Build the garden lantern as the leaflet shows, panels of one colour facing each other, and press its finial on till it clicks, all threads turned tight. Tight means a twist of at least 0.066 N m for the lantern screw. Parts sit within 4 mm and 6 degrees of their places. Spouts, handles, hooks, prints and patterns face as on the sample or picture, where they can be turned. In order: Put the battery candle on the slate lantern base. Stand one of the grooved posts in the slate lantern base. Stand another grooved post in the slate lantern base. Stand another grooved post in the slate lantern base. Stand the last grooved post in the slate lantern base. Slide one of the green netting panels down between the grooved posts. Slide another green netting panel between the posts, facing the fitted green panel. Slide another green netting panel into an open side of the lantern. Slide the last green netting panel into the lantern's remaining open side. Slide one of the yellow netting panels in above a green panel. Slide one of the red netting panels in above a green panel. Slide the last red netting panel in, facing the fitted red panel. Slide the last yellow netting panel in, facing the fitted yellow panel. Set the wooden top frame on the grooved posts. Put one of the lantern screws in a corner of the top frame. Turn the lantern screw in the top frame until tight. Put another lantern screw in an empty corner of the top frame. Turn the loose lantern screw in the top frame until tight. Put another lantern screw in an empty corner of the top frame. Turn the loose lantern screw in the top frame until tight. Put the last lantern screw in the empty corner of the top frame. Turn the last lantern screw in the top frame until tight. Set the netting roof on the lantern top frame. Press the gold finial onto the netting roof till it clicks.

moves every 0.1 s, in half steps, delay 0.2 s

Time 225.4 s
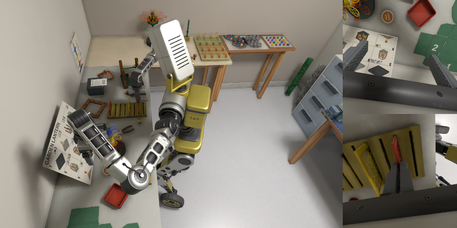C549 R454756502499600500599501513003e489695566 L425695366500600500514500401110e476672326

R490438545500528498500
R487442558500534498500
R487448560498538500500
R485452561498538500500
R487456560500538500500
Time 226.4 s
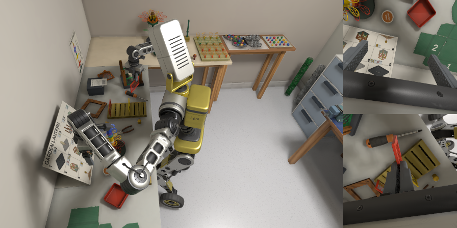C549 R448728530499600498590500456003e506685574 L425695366500600500514500401110e476672326

R485464561498538502500e519486504
R486466563498538502500
R486468563500538500500
R486472563500538500500
R485476561500538502500
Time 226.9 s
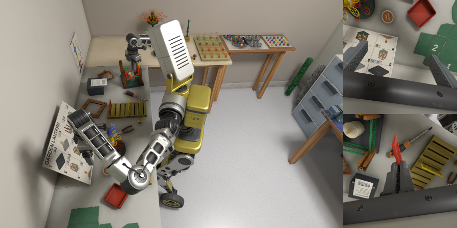C549 R445718547497600497568500427003e510682575 L425695366500600500514500401110e476672326

R487484560500538502500
R488494556500536502500
R489512543500526500500
R494526528500516500500
R497522513500508500500
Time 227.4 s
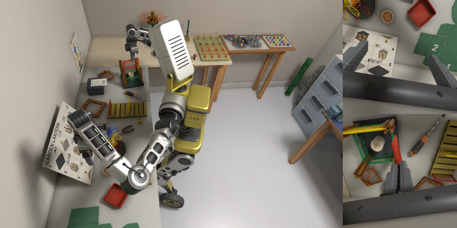C549 R441714563496600498539500408003e511682575 L425695366500600500514500401110e476672326

R499508504
hold
hold
R502506500500500502500
R502514500
R504514501
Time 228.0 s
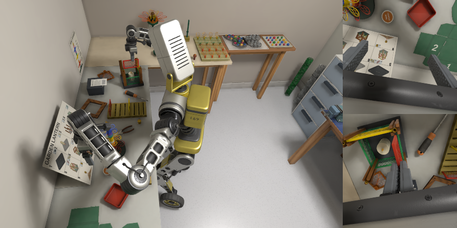C549 R440718565496600498534500406003e512683576 L425695366500600500514500401110e476672326

R505510503
R504512501
R502518500
R500514500
hold
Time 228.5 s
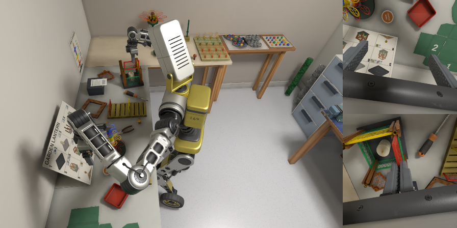C549 R441722566495600498534500406003e514684576 L425695366500600500514500401110e476672326

hold
R500490500
R500478502
R500474500498500500500
R500478500
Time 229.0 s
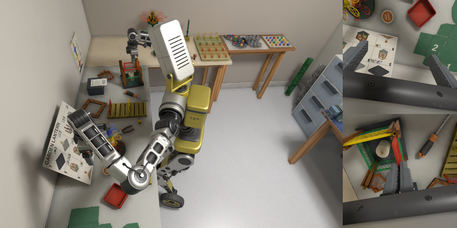C549 R441722566495600498534500406003e513684576 L425695366500600500514500401110e476672326

R500486500
hold
hold
hold
hold
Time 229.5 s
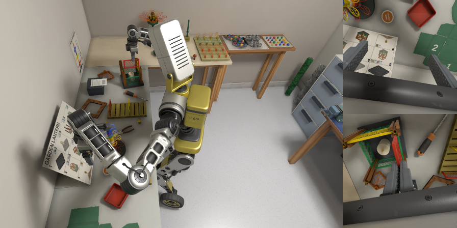C549 R441718566495600497534499406003e513683576 L425695366500600500514500401110e476672326

hold
hold
R498500498
R495500497502500500500
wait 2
R500500500
hold
R500502500
R500508500
R500512502
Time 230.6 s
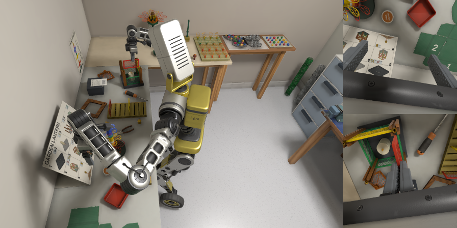C549 R440718565495600498534500406003e512683576 L425695366500600500514500401110e476672326

R503512503
R505512503
R504516501
R502518500
R500512500
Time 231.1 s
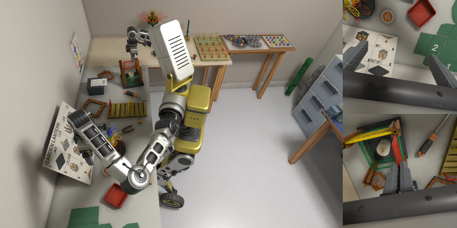C549 R441721566495600498534500406003e513684576 L425695366500600500514500401110e476672326

hold
hold
R498516498501500496500
R496532499502500491500e483498496
R494544499502502491500
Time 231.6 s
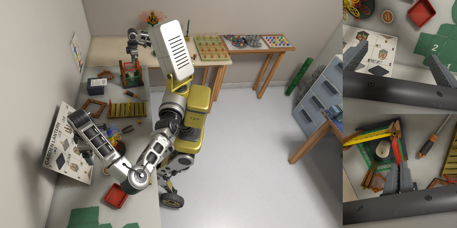C549 R441724566496600498534500406003e513685576 L425695366500600500514500401110e476672326

R496548499503502495500
R500548498
R500542498
R500532500
R500522500
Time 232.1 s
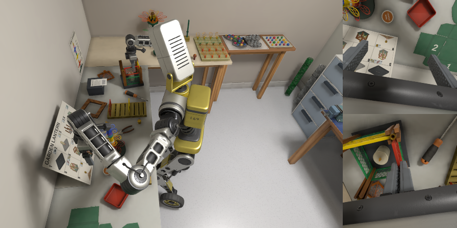C549 R440736565500600500533500406003e511687575 L425695366500600500514500401110e476672326

R500512500
hold
hold
R502502500500500500524
hold
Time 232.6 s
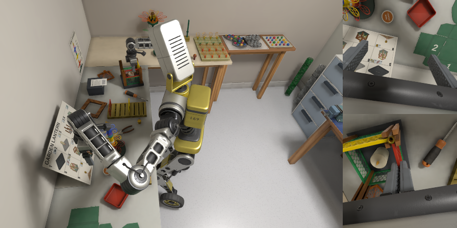C549 R440739565500600500533500406003e512687576 L425695366500600500514500401110e476672326

R500502502
hold
hold
hold
R500480500
R497458497500498500500
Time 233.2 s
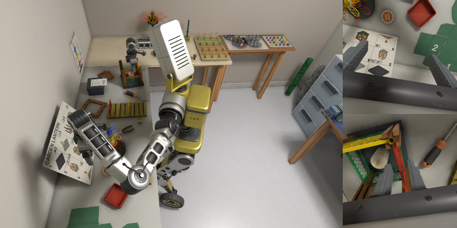C549 R440740565500600500533500406027e512687576 L425695366500600500514500401110e476672326

R489448478500488500500
R480450459500478500500
R473466447500470498500
R470488441500466498500
R467502438498464500500e458492485
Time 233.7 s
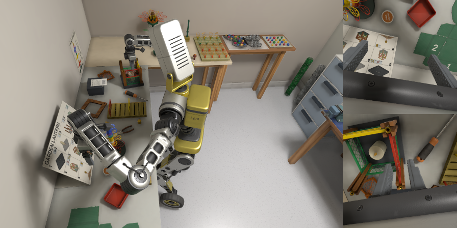C549 R437729559500600500544500410027e506685574 L425695366500600500514500401110e476672326

R469508435498464500500
R469512435500464500500
R469516437500464500500
R467518438500466500500
R467518438498466502500
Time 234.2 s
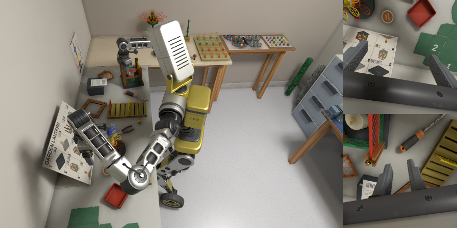C549 R428730541501600500574500432027e493685569 L425695366500600500514500401110e476672326

R469522437498464500500
R469522437500464500500
R469522437500464500500
R469524437500464500500
R469526437500464500500e457504463
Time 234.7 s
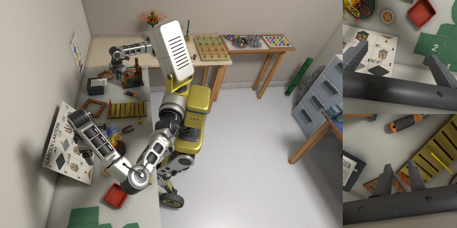C549 R420735525500600500590500457027e481687561 L425695366500600500514500401110e476672326

R467526438500466502500
R467528438498466502500
R469532437498464500500
R470534439500464500500
R472538443500468500500
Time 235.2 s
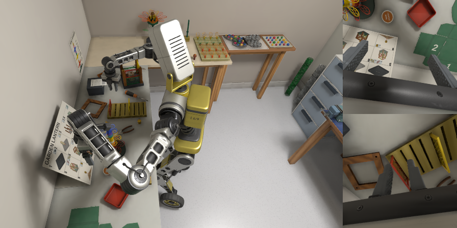C549 R411744506500600499600500493027e469690550 L425695366500600500514500401110e476672326

R478540456500476502500
R485536473500484502500
R493522487
hold
hold
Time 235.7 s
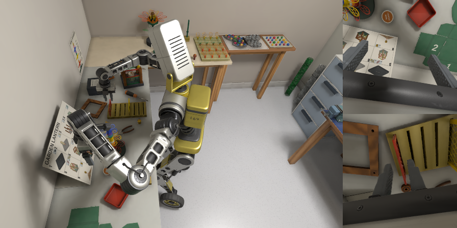C549 R406752496500600500599500513027e463694541 L425695366500600500514500401110e476672326

R502500502
hold
R500502500
R500516500
R500530500
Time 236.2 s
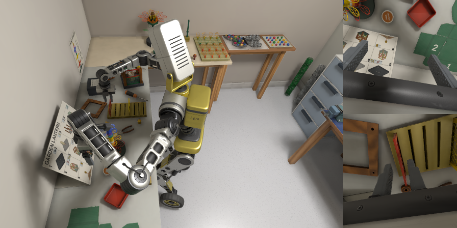C549 R406753496500600500599500513027e463694541 L425695366500600500514500401110e476672326

R500538500
R500534500
R502522500e502504502
hold
hold
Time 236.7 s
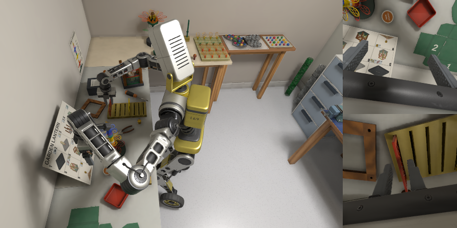C549 R406761496500600500599500513027e463698540 L425695366500600500514500401110e476672326

hold
R500500500500500500472
hold
hold
hold
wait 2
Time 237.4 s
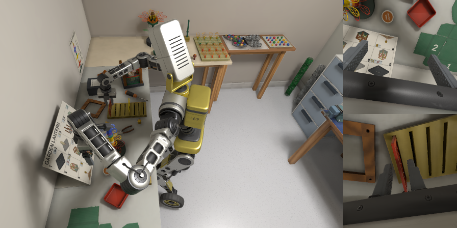C549 R406761496500600500599500513003e463698540 L425695366500600500514500401110e476672326

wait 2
R500482500
R500464500
R498454502
R498448502
R502432508500502498500
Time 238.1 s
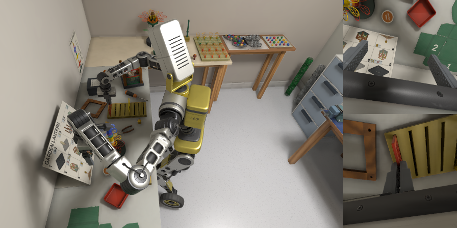C549 R406756496500600500599500513003e463695541 L425695366500600500514500401110e476672326

R504418516500506498500
R507412529498512500500e512456524
R512412544500518500500e521452530
R516418562500524500500
R519430574498530498500
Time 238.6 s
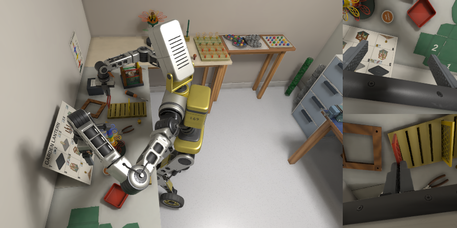C549 R408733503500600499600500504003e466684546 L425695366500600500514500401110e476672326

R521444581498534498500
R522456587500536500500
R523466589500536500500
R523474591500536500500
R521480592500536500500e547488536
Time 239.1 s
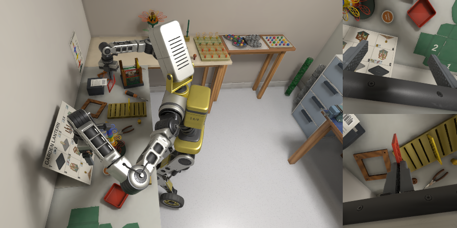C549 R413719522500600498597500476003e477680557 L425695366500600500514500401110e476673326

R521484592498536500500
R523488589498536500500
R523490591500536500500
R521492592500536500500
R523494589500536500500
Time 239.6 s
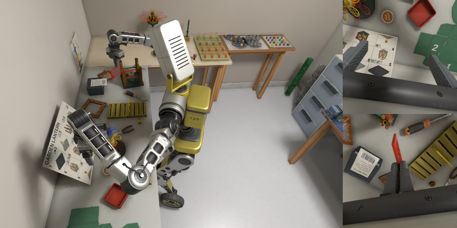C549 R419714550498600497582500442003e488678566 L425695366500600500514500401110e476672326

R523496589500536500500
R521496592500536502500
R521498592500536502500
R523500589500536500500e522494507
R522506587500534500500
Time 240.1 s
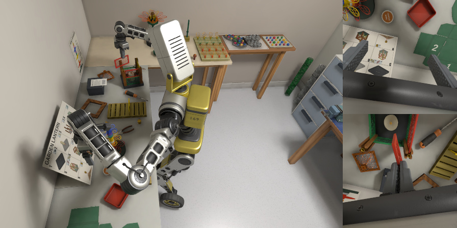C549 R424713572497600497560500420003e496679570 L425695366500600500514500401110e476672326

R521512583500532502500
R517520564500526502500
R510524543500518500500
R503516520
R501506504502502500500
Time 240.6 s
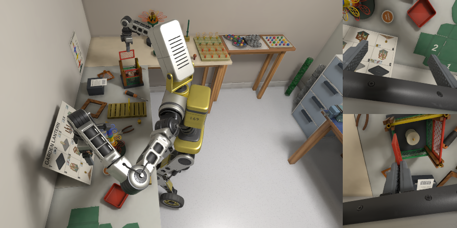C549 R430717594495600498534499406003e498680571 L425695366500600500514500401110e476672326

hold
hold
R498506502499500504500
R498512502497500507500
R503512503497500505500
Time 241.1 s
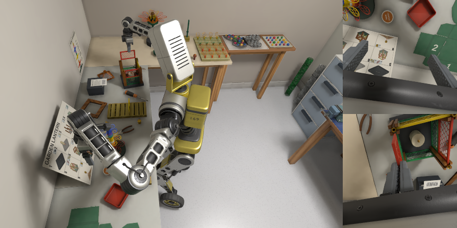C549 R430718594495600498533500406003e499680572 L425695366500600500514500401110e476672326

R504510501
R502514500
R500518500
R500512500
R500504500
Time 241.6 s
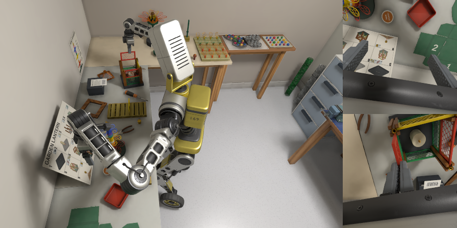C549 R430722595492600497533500406003e501682573 L425695366500600500514500401110e476672326

hold
hold
R498514500502500498500
R496532499503500493500
R494546499503500493500
R496552499503498495500
